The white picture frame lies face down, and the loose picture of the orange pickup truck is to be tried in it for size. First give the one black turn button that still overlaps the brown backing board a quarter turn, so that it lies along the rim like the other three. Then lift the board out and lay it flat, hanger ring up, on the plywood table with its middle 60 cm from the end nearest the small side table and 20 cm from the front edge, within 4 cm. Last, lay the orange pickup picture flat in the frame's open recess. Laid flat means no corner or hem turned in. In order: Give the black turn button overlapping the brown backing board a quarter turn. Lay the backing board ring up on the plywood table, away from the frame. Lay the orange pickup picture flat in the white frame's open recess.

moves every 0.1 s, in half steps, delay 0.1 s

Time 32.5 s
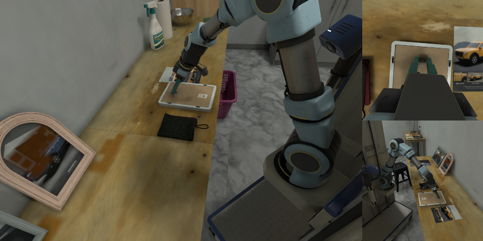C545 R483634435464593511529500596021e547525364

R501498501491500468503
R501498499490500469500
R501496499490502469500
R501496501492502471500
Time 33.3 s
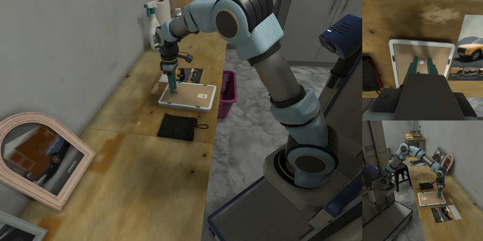C545 R483633435501600501530499595024e531534366

hold
R500498500
hold
hold
R500500500
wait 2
R501498501
hold
R500506497500498500500
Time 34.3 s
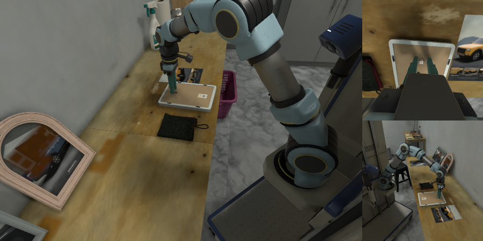C545 R483633435500600500530500596024e531534366

R500512494
R501512496
R501510499
hold
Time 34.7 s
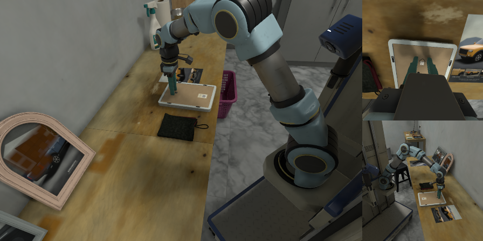C545 R483635434500600500529500596024e530535366

hold
R501508499500500500476
hold
hold
R501508501
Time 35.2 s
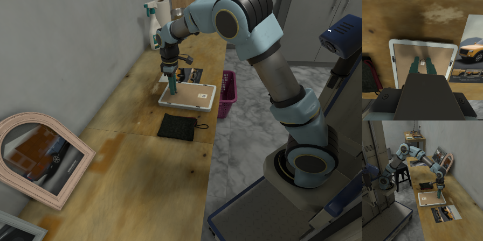C545 R483635434500600500529500596016e530535366

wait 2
R501504501
R501498501
R501488501
R503478500
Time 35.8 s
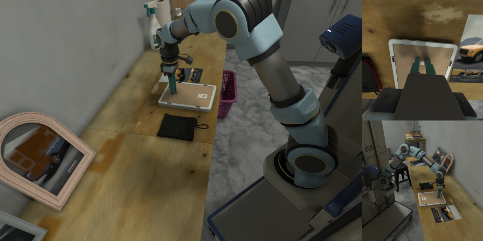C545 R483635434500600500529500596015e530535366

R501470499
R500466500
R500472500
R501486499
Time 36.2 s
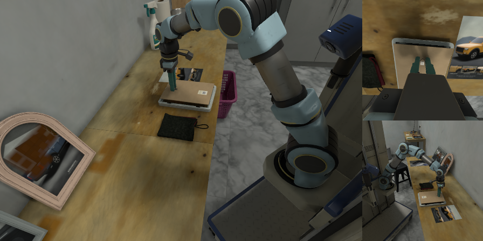C545 R483629434500600500529500596015e532533365

hold
hold
R494484483
R488472462
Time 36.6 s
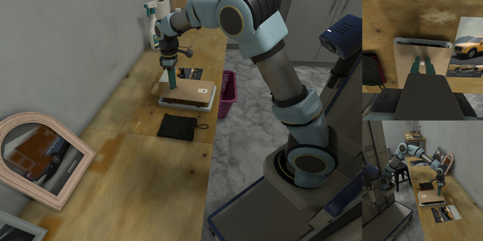C545 R483628434500600500529500596015e533533365

R479478434
R470492411499498499500
R464498400
R466500401500498500500
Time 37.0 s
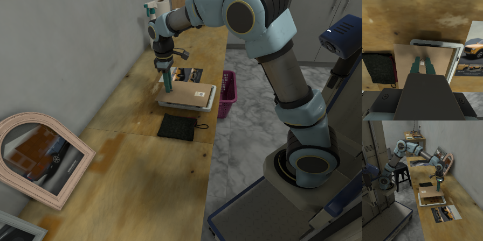C545 R478624421500600500528500596015e535529357

R467498400500498500500
R466498398
R464500400499498499500
R464500397
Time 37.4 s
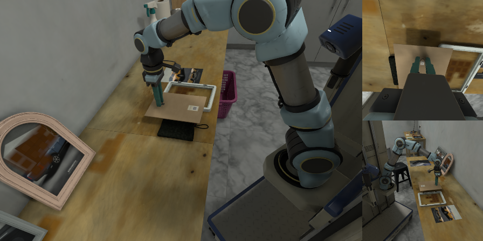C545 R470624399500600501527499596015e536526348

R466498398500498500500
R466498398
R467498400499498501500
R466498398
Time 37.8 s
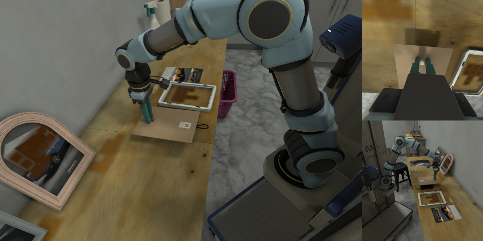C545 R462624376501600501526499597015e536525340

R466498401499498499500e487508461
R466500398
R464500400500498500500
R464498400
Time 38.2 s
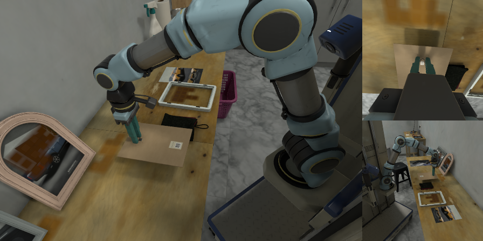C545 R454624354501600500524499597015e534526331

R466498398499498501500
R467502402
R469514409
R474528422500498500500
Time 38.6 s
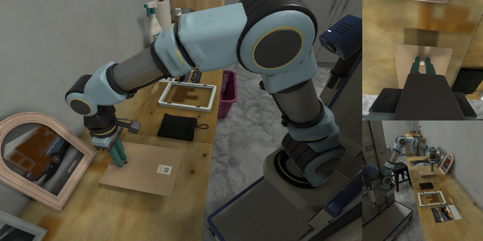C545 R446624332500600500523500597015e530529324

R482544448
R490554475
R497544492
R501528499
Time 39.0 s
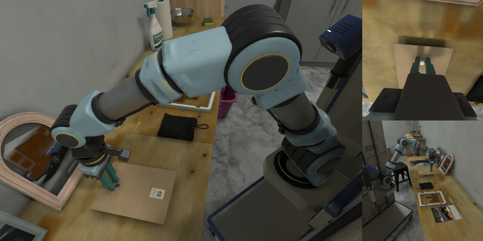C545 R441634320500600501522499597015e524534318

R500518500
R500514500
R501506501
hold
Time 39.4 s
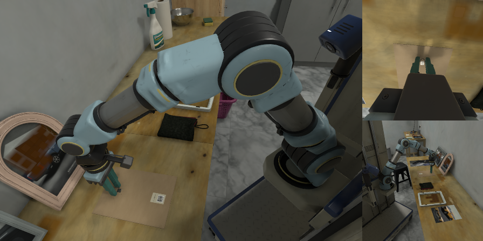C545 R441638319500600500522500597015e522535318

hold
R500498500
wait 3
R501498501500500500510
R501498501500500500509
hold
hold
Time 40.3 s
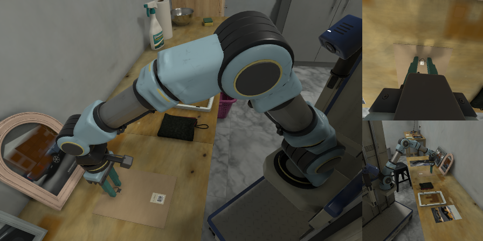C545 R441638319500600500523500597024e522535318

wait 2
R500480500
R501456501
R502428504
R503412511500502500500
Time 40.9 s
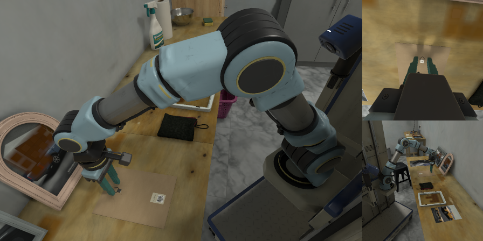C545 R441634319500600500522500597024e524534318

R513418536500510500500
R521436563500518500500
R525464582500524500500
R530486595500528500503
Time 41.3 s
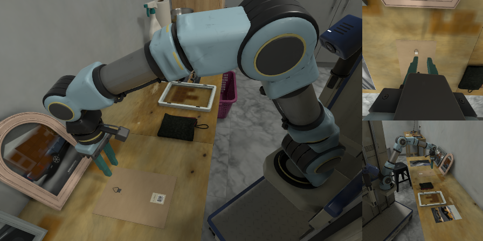C545 R444617327500600500529500596024e531529322

R530498601500530500500
R530498601500528500500
R531498599500528500500
R531498599500528500500
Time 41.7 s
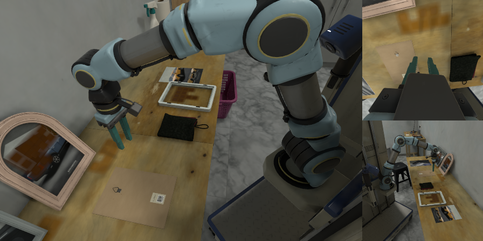C545 R450615348500600500549500587027e535526329

R530498601501528499500
R530500601501528499500
R530500598500528500500
R531498599500530500503
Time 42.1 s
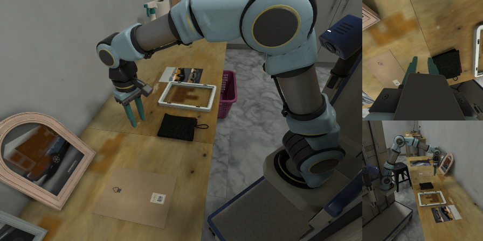C545 R457615370501600500567500574027e536525335

R530498598500528500500
R530498601501528501500
R531498599501528501500
R530498598500528500500
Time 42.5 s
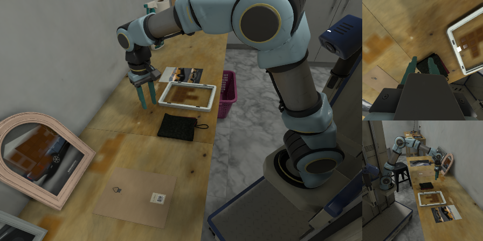C545 R464615392500600500582500558030e535526342

R530498598501528499500
R530498598501528499503
R530498598500528500500
R530498601500528500500
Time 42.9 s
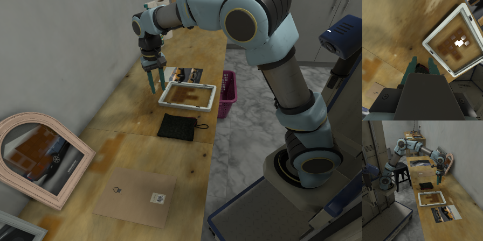C545 R471615414501600500592499539033e531530350

R530498601501528501500
R530500598501528501500
R531498599500530500500
R531498599500528500500e479540559
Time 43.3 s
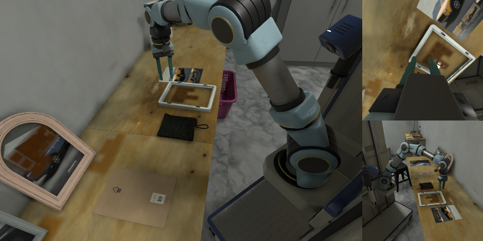C545 R478615436500600500598500518033e527535362

R530498598501528501500
R530498598501528501503
R531500599500528500500
R530504595500528500500
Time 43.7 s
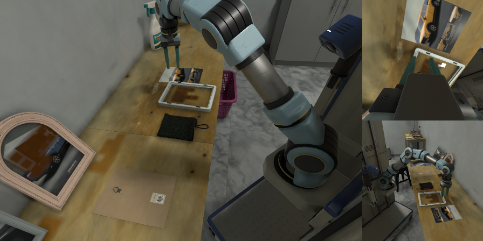C545 R485615458500600500600500496036e524545377

R525526580503524500500
R520546561503518500500
R511548535500510500500
R503538511
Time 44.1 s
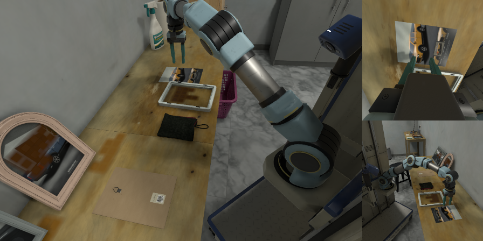C545 R490621476501600500598499478036e524556392

R500520500
R500504500
hold
hold
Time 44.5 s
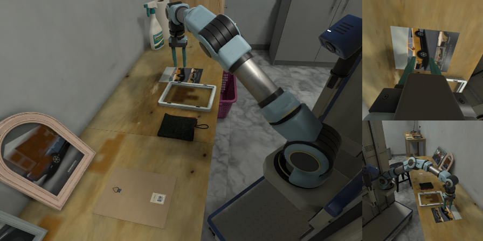C545 R491626477501600500597499477036e524559393

hold
hold
hold
R500498497
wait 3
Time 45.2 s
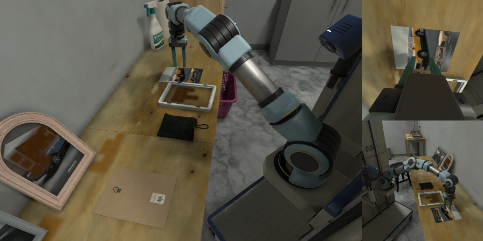C545 R491626477501600500597499477036e524558393

R503514500
R506530500
R506540500
R504540501
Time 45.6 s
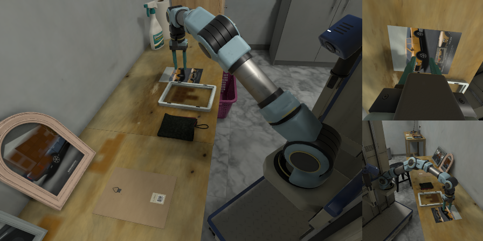C545 R491631477501600500597499477036e523559393

R503534500
R503526500
R501518499500498500500
R500512500
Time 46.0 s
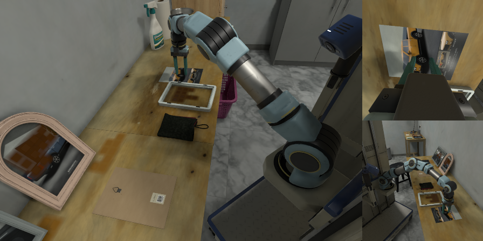C545 R492638477501600500597499477036e522560393

R500506500
hold
hold
R521504495
R543504491
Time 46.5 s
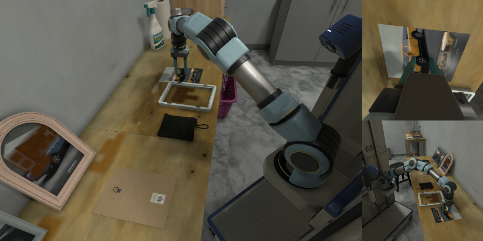C545 R492639477500600500597500478036e522560393

R557504487
R562504486
R564504486
R567504486
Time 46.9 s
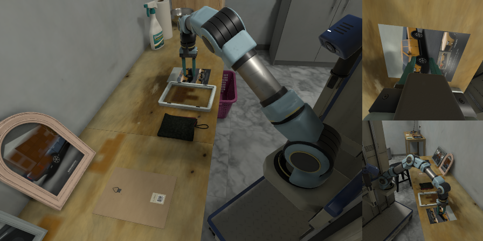C545 R504639474500600500597500478036e525554390

R566504487
R567504486
R567504486e518476486
R564504486500498500500
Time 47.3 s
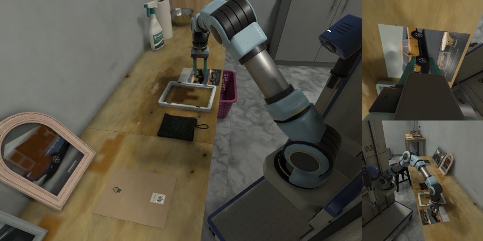C545 R518639471500600500597500478036e531547387

R552504488
R541504491
R524504495
hold
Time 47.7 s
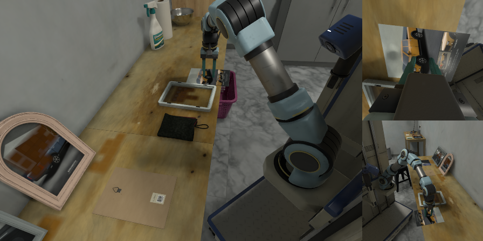C545 R527639469500600500598500478036e534542385

hold
hold
R510484498
R517464496
R522458496502500507500
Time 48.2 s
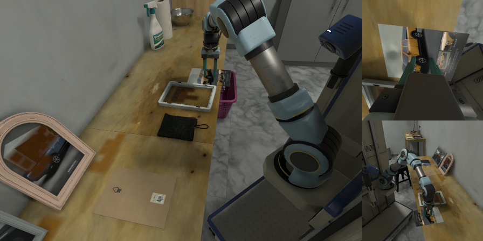C545 R529638469500600500598500478036e535542385

R531468493503500514504
R542478492505500524500
R549486491507500534506
R553490489507500536500
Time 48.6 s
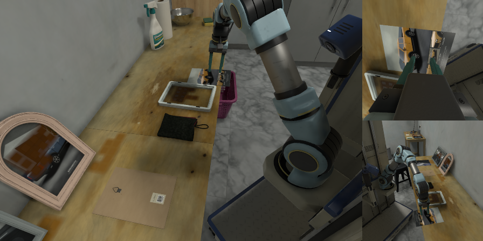C545 R535631468490599503597511478040e544535382

R555492488507500536503
R555492488507500536500
R552492488507500534500
R548498489507500534500
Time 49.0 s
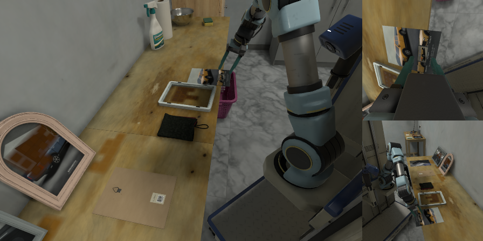C545 R547629465463592509590538480046e561528380

R541504491507500536500
R525506493507498536500
R514508497506498535503
R510510498506500535500
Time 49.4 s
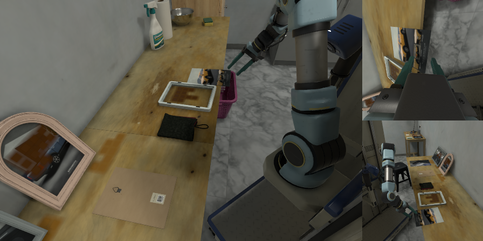C545 R555630463439578514577562483046e572527384

R507514498507500536500
R504514498509500535500e519532550
R504516498509500535500e508540556
R504516498507500534500e507546558
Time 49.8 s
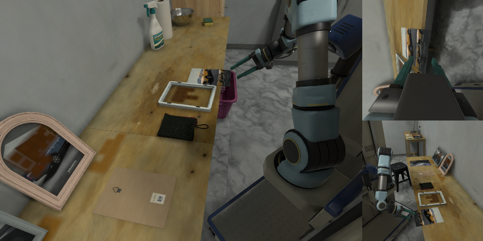C545 R557632463421559518557581487049e578533393

R506516500506500532500e507548555
R506512500504500525500e505542545
R504506498504500517500e501528528
hold
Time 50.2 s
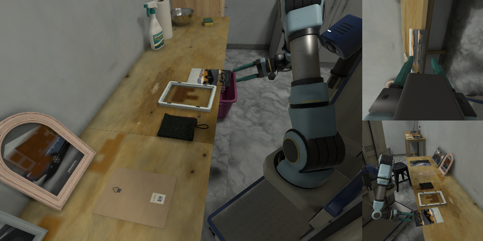C545 R558636463410538521537593492049e580542404

hold
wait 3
R500500500
R499502501
hold
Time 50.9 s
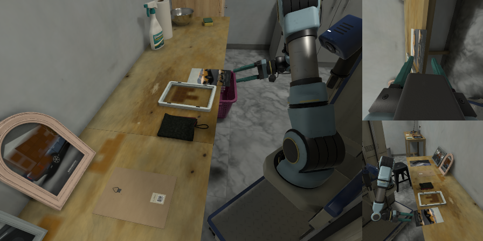C545 R558636463409535521534594493049e580544406

hold
hold
R489500501
R478500504e476504503
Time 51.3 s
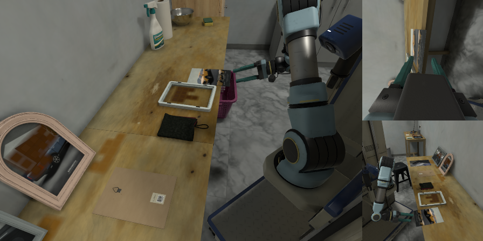C545 R557637463409535521534594493049e579544406

R473500505e463508505
R473500505e470506503
R475498504
R479498502
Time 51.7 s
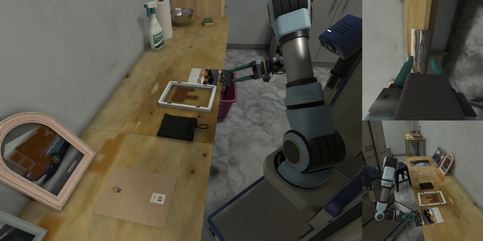C545 R552637464409535521534594493049e574545407

R489498503
hold
hold
hold
R500500497500500500460
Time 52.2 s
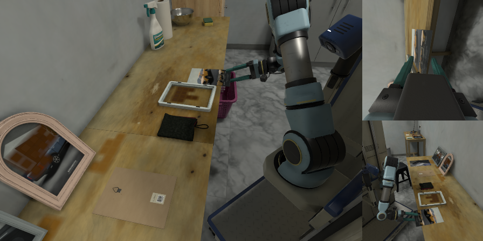C545 R550637465409535521534594493049e572545406

R500500497500500500460
R500498500500500500460
R500498500500500500466
hold
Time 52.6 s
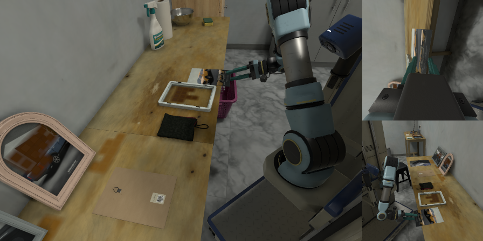C545 R550637464409535521534594493025e572545406

hold
hold
hold
hold
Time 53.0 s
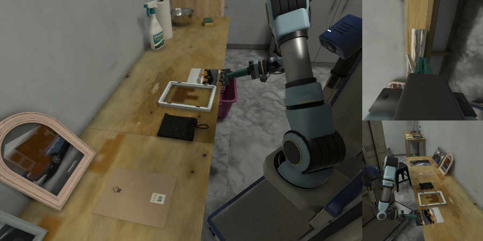C545 R550637464409535521534594493001e572545406

hold
R496480502497500489500
R489460503495500476500
R485446505494500471500
R482442505493500466500
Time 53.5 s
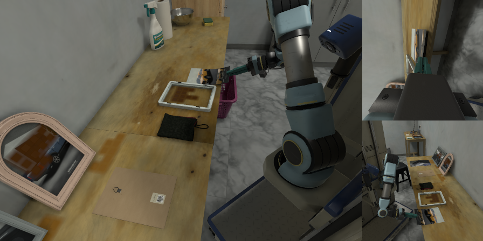C545 R549633465412543520542590491001e570540400

R475434507494500471500
R466428507496500478500
R455424511496502483500
R447416511497502486500
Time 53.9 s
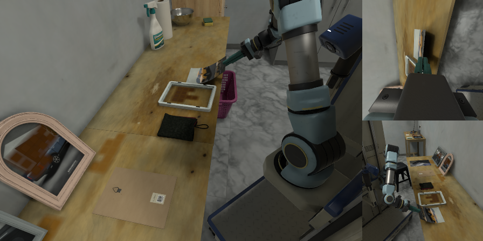C545 R542616467424563517561578486001e564528382

R444416511498500487500
R444414511499500489500
R447412511498500493500e485492472
R451408506498500496500
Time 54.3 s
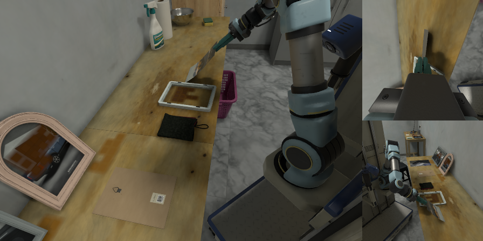C545 R531600469430569517568572485001e562525375

R449414497
R447426481501502499500
R444456454500502497500
R442484433498502496500
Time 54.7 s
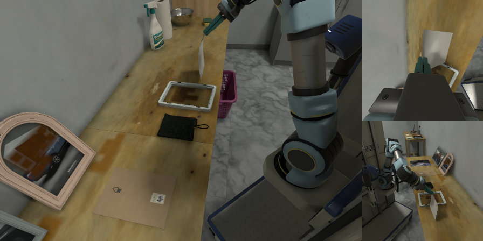C545 R519582468432571517570570484001e561522369

R441500425498504496500
R443502423498504496500
R444502425498502496500
R444502425498504496500
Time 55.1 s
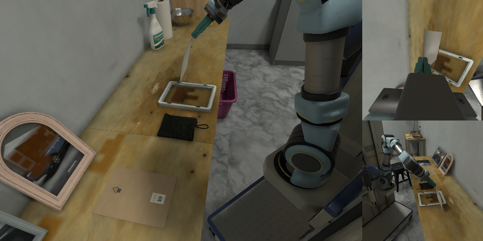C545 R506580453435574518571568482001e565517355

R446502426498504496500
R447502430498502496500
R458502445498502496500
R473500462
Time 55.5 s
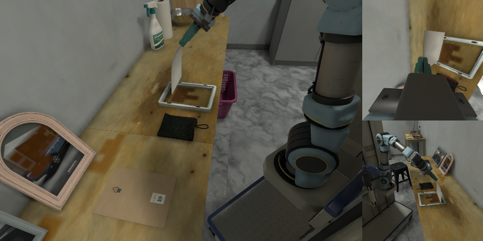C545 R493581437437576518573565479001e572515346

R488500481
hold
R500498500
hold
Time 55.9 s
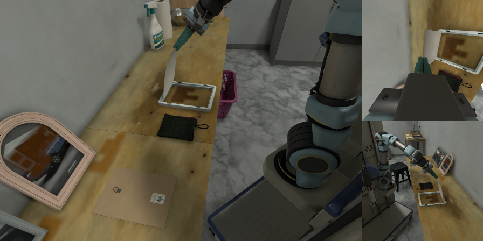C545 R490581432438577518573564478001e574514344

hold
hold
hold
hold
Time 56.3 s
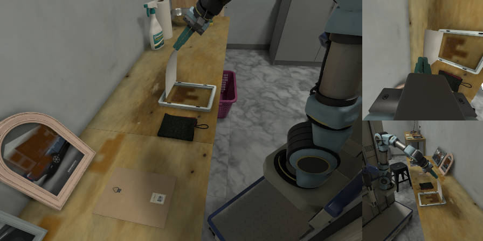C545 R490581432438577518573564478001e574514344

hold
hold
R500512500
R500524500
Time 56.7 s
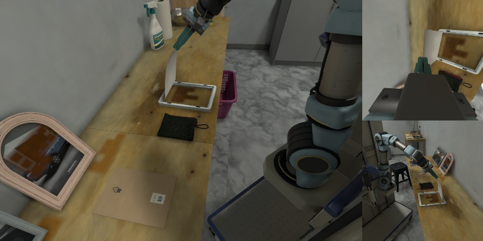C545 R490581432438577518573564478001e574514344

R503528500
R504528498
R511522497
R520518493
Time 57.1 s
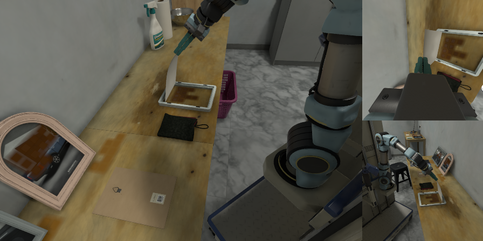C545 R490588432438577518573564479001e573515344

R525512493
R528512493
R535516491
R541524488
